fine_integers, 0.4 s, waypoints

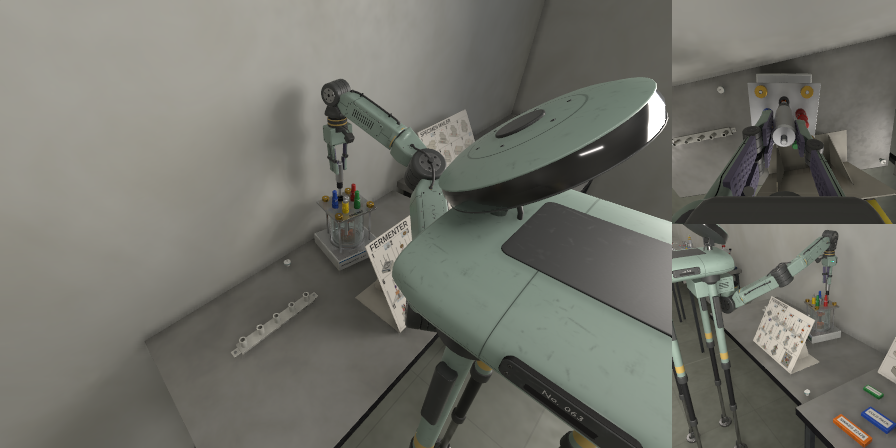R 767 -211 350, 0 0 -100, -19 -98 0, 26. Base. Camera 19 437 862, 61 -50 -61, -66 -75 -4
76746,-21092,35009,31271,-2989,-39,2642,0,0,0

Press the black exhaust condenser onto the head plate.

76742,-21088,33638,31281,-2988,-31,1227,2,-5,-2
